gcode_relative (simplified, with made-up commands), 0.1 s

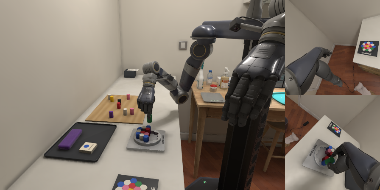R 419 -235 111, 0 0 -100, 78 62 0, 9, tips 16 30 124, 16 61 126, 6 45 63, -10 43 56, -22 41 51. L 559 240 353, 0 0 -100, -100 0 0, 96, tips 15 12 123, 21 -106 124, 4 -106 125, -13 -107 122, -28 -104 102. Base. Camera 957 401 522, -58 -74 -34, -79 62 -1

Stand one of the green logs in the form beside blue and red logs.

T1 G91 G1 X-0.6 Y5.3 Z-4.0 A0.1 B0.0 C1.4 S0.0
T2 G91 G1 X0.2 Y0.4 Z-0.2
